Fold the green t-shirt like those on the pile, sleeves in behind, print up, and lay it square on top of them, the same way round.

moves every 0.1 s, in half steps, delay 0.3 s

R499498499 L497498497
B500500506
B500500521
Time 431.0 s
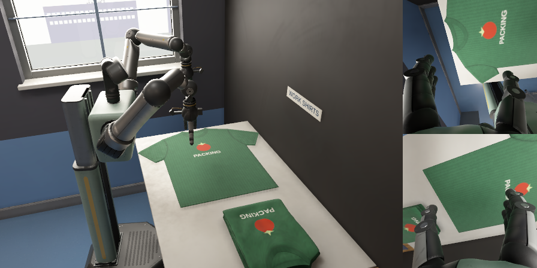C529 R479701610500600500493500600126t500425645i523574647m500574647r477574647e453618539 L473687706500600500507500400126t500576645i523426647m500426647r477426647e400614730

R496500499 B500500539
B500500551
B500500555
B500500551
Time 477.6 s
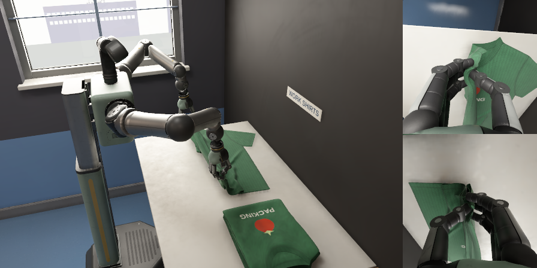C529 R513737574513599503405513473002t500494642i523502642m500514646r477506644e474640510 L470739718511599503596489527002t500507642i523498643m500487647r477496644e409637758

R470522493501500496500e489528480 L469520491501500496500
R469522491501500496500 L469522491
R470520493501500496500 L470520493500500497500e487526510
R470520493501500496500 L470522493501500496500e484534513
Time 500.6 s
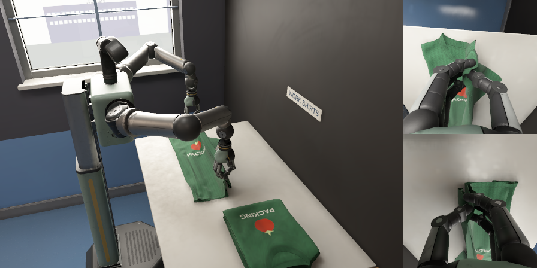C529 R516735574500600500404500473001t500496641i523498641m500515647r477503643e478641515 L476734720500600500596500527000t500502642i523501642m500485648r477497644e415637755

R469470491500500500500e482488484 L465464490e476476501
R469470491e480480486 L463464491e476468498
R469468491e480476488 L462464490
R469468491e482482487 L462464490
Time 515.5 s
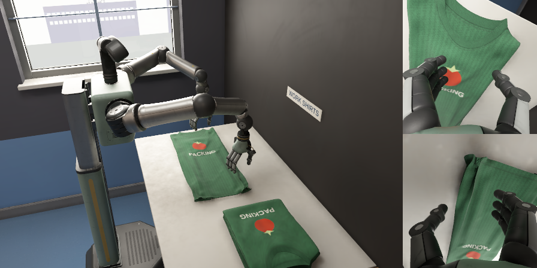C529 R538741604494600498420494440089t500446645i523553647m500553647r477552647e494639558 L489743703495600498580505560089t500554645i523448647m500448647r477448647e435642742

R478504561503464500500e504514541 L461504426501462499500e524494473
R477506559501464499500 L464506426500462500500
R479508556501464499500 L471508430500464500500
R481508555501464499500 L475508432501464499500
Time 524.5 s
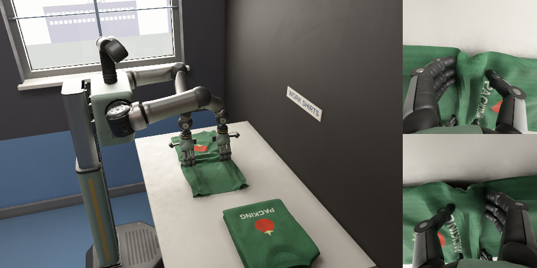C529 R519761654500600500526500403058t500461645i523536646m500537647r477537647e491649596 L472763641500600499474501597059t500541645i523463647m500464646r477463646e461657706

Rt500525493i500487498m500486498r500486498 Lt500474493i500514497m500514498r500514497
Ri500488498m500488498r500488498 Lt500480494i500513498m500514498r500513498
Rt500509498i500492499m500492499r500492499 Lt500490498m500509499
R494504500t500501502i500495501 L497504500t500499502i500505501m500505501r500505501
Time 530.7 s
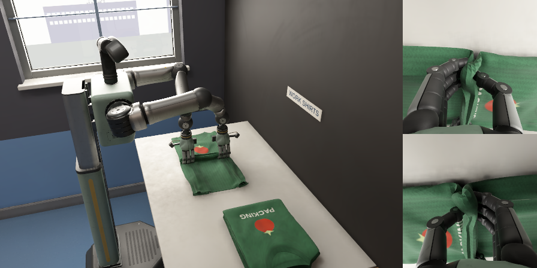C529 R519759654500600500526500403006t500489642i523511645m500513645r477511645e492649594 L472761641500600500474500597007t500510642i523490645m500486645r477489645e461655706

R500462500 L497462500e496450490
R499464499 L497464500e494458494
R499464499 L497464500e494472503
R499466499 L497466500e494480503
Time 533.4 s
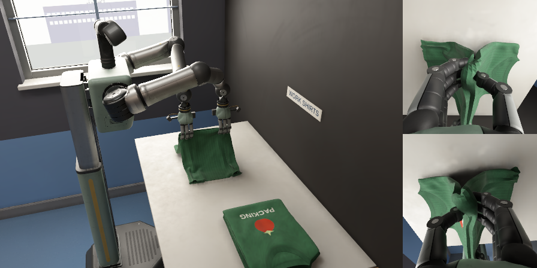C529 R519719654500600500525500403006t500489642i523510645m500513645r477511645e490617591 L471721641499600500475500597007t500510642i523491645m500486645r477489645e458619706

R496460499e501464504 L497462500e501464499
R499470499e501470507 L499472499e503470497
R499486499 L499486499
L497494500
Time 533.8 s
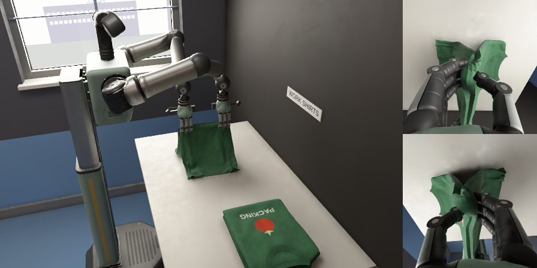C529 R519711654500600500525500403006t500489642i523510645m500513645r477511645e490608591 L471712642499600500475500597007t500510642i523491645m500486645r477489645e458610706

hold
hold
hold
hold
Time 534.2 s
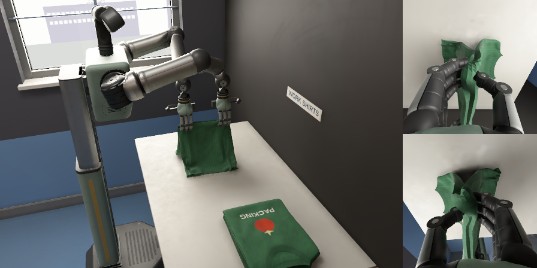C529 R520709654500600500525500403007t500489642i523510645m500513645r477511645e490606591 L471711642499600500475500597007t500510642i523491645m500486645r477489645e458608706

hold
R499492499 L499494499
R499486499 L499488499
R497478500 L497478500
R497470500 L496470499e492468497
R497460500 L496460499e487450493
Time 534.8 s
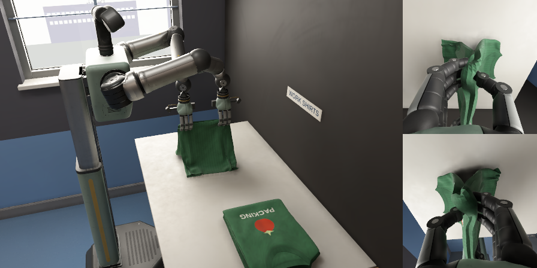C529 R520708654500600500525500403006t500489642i523510645m500513645r477511645e490606591 L472710641499600500475500597007t500510642i523491645m500486645r477489645e458607706

R496452499 L496454499e486454497
R497450497 L497452500
R499452499 L497452500
R499452501 L499452499
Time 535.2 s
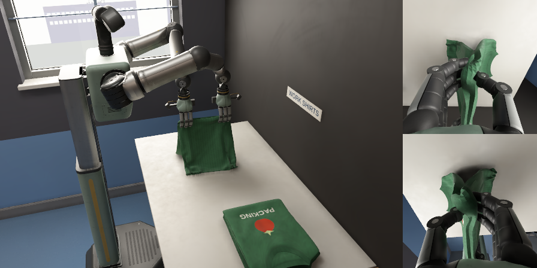C529 R520701654500600500525500403006t500489642i523510645m500513645r477511645e489601590 L471703641500600500476500597007t500510642i523491645m500486645r477489645e456599706

R499450501 L497452500501498499500
R497450500 L496450499
R497450497 L497452497e479458495
R497452497 L497452497e473446493
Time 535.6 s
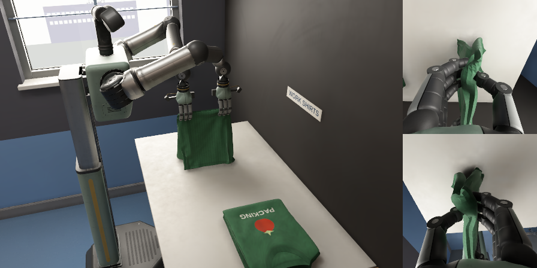C529 R520691654500600500525500403006t500489642i523510645m500513645r477511645e487595589 L471693641500600500475500597007t500510642i523491645m500486645r477489645e453593707

R499452499 L496452499e476456495
R497456500 L497458500
R497466500 L497468500
R499476501 L499476499
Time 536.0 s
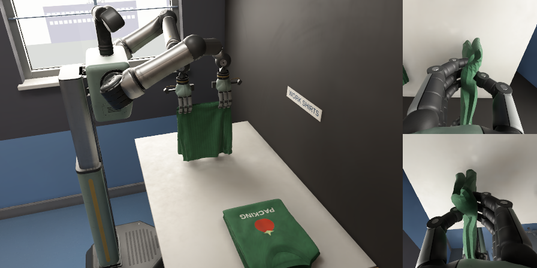C529 R520681654500600500525500403006t500489642i523510645m500513645r477511645e485590589 L471683641500600500475500597007t500510642i523491645m500486645r477489645e448583706

R500484500 L500484500
L497492500
R497496497
hold
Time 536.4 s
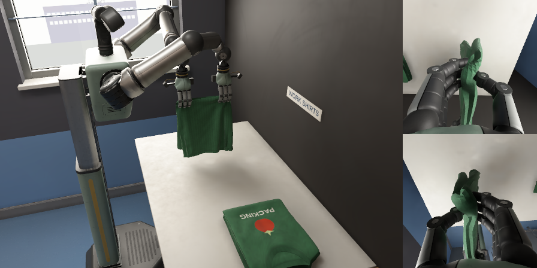C529 R520675654500600500525500403006t500489642i523510645m500513645r477511645e483587589 L471677641500600500475500597007t500510642i523491645m500486645r477489645e446581707

hold
hold
hold
hold
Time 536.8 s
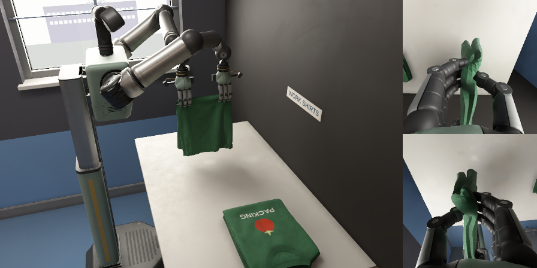C529 R520674654500600500525500403006t500489642i523510645m500513645r477511645e483587589 L471676641500600500475500597007t500510642i523491645m500486645r477489645e446580707

hold
hold
hold
hold
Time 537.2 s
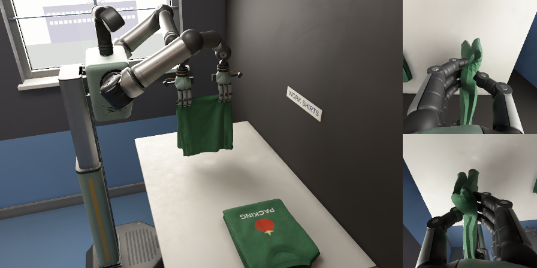C529 R520674654500600500525500403006t500489642i523510645m500513645r477511645e483587589 L471676641500600500475500597007t500510642i523491645m500486645r477489645e446580707

hold
hold
hold
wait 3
R496500499500502500500 L497498500
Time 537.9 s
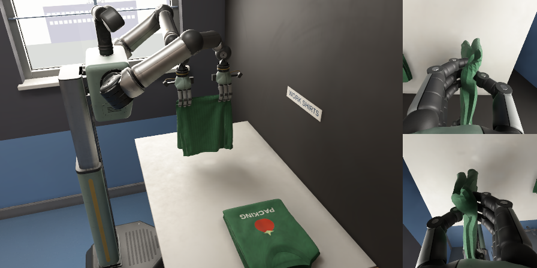C529 R520674654500600500525500403006t500489642i523510645m500513645r477511645e483587589 L471676641500600500475500597007t500510642i523491645m500486645r477489645e446580707

R497500497500504500500 L497498500500502500500
R497498497500504500500 L497498503500504500500
R497496494500506500500 L496498504500506500500
R497496491500508500500 L494496506500506500500
R497496491500508500500 L494496506500508500500
R497496489500510500500 L494496508500512500500
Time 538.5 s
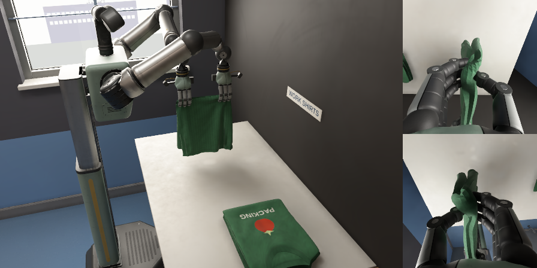C529 R520674653500600500523500403006t500489642i523510645m500513645r477511645e483587588 L471676642500600500477500597007t500510642i523491645m500486645r477489645e445580707

R499496487500512500500 L494496511500512500500
R497494486500514500500 L494494511500514500500
R496494484500518500500e497492491 L494494511500516500500
R496494482500520500500e494486491 L494494514500518500500
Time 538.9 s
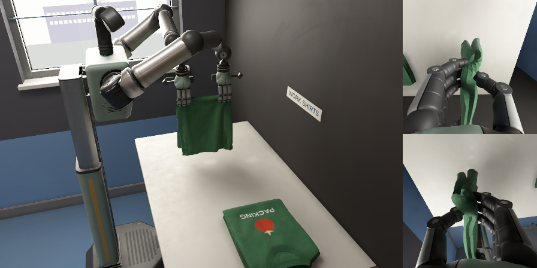C529 R520674651500600500516500401006t500489642i523510645m500513645r477511645e484587586 L471676643500600500484500599007t500510642i523491645m500486645r477490645e444580709

R496492482500520500500 L494492517500520500500
R495492480500522500500 L496492518500522500500
R493492479500524500500 L496492518500524500500
R492492474500526500500 L497492520501526501500t500483491e486490511
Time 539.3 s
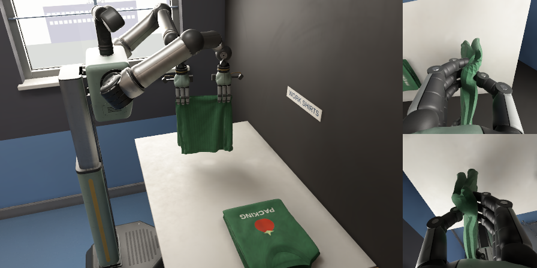C529 R520673648499600500502500400006t500489642i523510645m500513645r477511645e483584583 L470675646500600500497500600007t500510642i523491645m500486645r477490645e442579712

R490492473501528499500e499492476 L497492523503528500500e484488510
R488492473500530500500e493484479 L498492521501530499500e486492514
R486490472500532500500 L500490523500530500500e486494517
R483490472500532500500 L503490525500532500500m500512496
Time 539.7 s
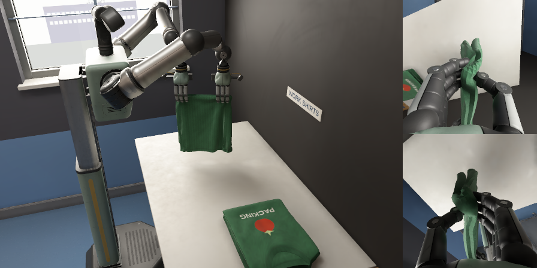C529 R519672643500600500484500401006t500489642i523510645m500513645r477511645e484584577 L470673651500600500515500599007t500510642i523491645m500486645r477490645e439577715

R483490472500532500500 L505490526500534500500
R482490473500534500500e495490474 L507490524500534500500
R479490473500534500500e489482477 L508490523500534500500t500483491
R476488473500534500500 L507490521501534501500
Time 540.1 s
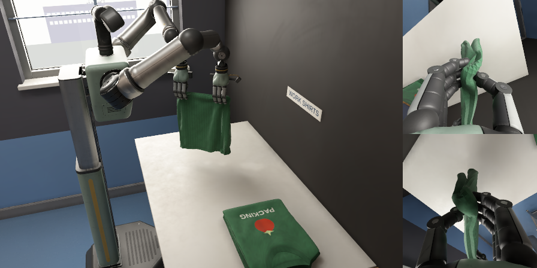C529 R516670637500600500461500408006t500489642i523510645m500513645r477511645e484582570 L470672656500600500538500592007t500510642i523492644m500486646r477490645e435576719

R475488474500534500500m500488496 L508490520501532501500i500507497
R473490476500534500500 L511490520500534500500r500509497
R475492477500534500500r500491497e492490480 L514492520500534500500
R472490480500534500500e486482483 L515490519500534500500m500513496
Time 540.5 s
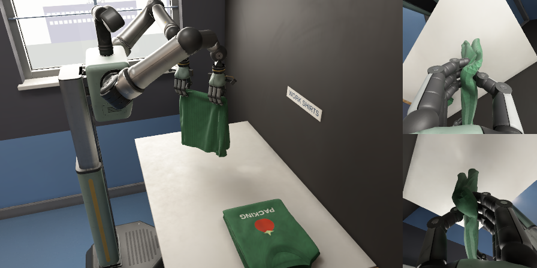C529 R512668632500600500439500421006t500489642i523509645m500513646r477510645e482579563 L472670662500600500561500580006t500509642i523492644m500485646r477490645e433575721

R471488481500534500500e490488481 L515490516500534500500
R469490483500534500500e496498482 L517490514500534500500i500507497r500509496
R469490483500534500500t500518491i500491496e496500482 L518490513500534500500t500483491
R468494484500534500500e492492486 L520494512500534500500
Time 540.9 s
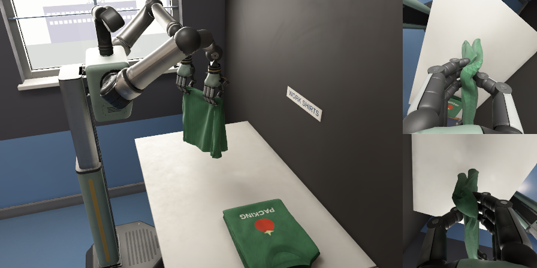C529 R507666627500600500421500439006t500489642i523509645m500513646r477510645e480577558 L476668666500600500579500562007t500509642i523492644m500485646r477490645e431573722

R468496487500534500500e487486487 L521496510500532500500
R466498488500534500500e492492489 L520498509500534500500i500507497
R465498490501534501500e497500489 L520498506500534500500
R465498492501534501500 L521498505500534497500
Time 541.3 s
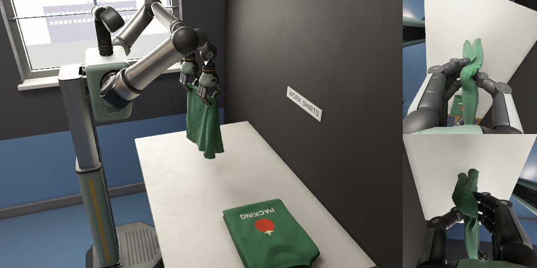C529 R500665623500600500408500461006t500489642i523509645m500514646r477510645e478575553 L481667669500600500592500540006t500509642i523492644m500485646r477490645e431572721

R465498495500534500500 L523498503500534497500
R463498497499534501500m500487495 L523498500500534500500m500514495e507494479
R465498498499534501500 L521498499500534500500e509494475
R463498500500534500500 L523498497500534500500e512496478
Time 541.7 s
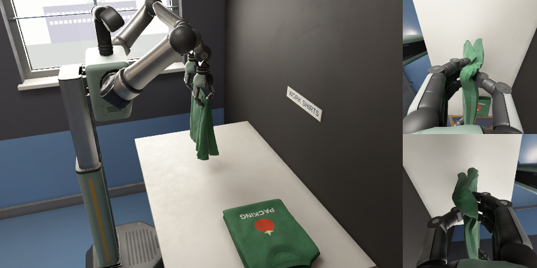C529 R493665621500600500401500485006t500490642i523509645m500514646r477510645e477575550 L486667670500600500599500515006t500509642i523492644m500485647r477490645e432572719

R463498502500534500500 L521498496500534500500t500483491e514498478
R463498502501534501500 L521498493500534500500e513500476
R466498505501534501500 L521500493500534500500e512500475
R467498507500532500500 L520498492499532499500r500509496
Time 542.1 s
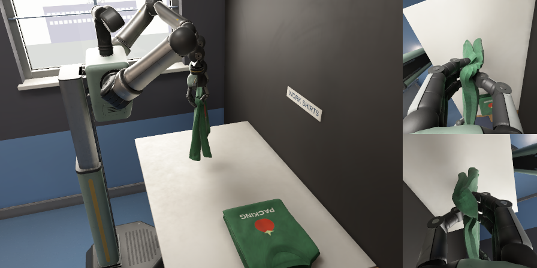C529 R486665621500600500401500511006t500490642i523509645m500514646r477509645e477575549 L491667670500600500599500490006t500509642i523493644m500485647r477490645e434570714

R466498508500532500500 L520498489499532499500
R467498509500532500500 L517498489500530500500
R472498511500530500500 L516498487500528500500
R474498511500526500500 L513498487500526500500
